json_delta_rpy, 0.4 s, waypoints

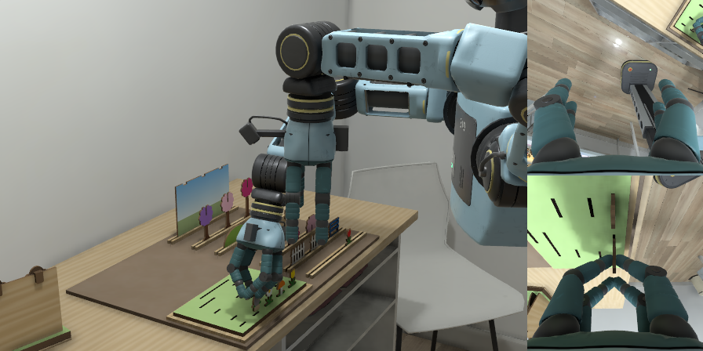R 479 19 76, 16 35 -92, -91 43 0, 0, tips 18 -7 130, 19 6 130, -19 3 131, -19 -6 130. L 363 306 335, 0 0 -100, 0 -100 0, 112, tips 19 66 131, 19 -66 131, -19 -66 131, -19 66 131. Base. Camera 324 1222 676, 10 -95 -30, -99 -11 -1

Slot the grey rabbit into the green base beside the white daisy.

{"right": {"position": {"x": -0.3, "y": -1.9, "z": -2.4}, "rotation": {"roll": -0.2, "pitch": -0.2, "yaw": 0.1}, "thumb": {"thumb_x": 0.0, "thumb_y": 26.0, "thumb_z": -16.5}, "index": {"index_x": 0.0, "index_y": -37.3, "index_z": -28.8}, "middle": {"middle_x": 0.0, "middle_y": -36.8, "middle_z": -30.7}, "ring": {"ring_x": 0.0, "ring_y": 35.5, "ring_z": -27.7}}, "left": {"position": {"x": 0.0, "y": 0.2, "z": -0.1}}}
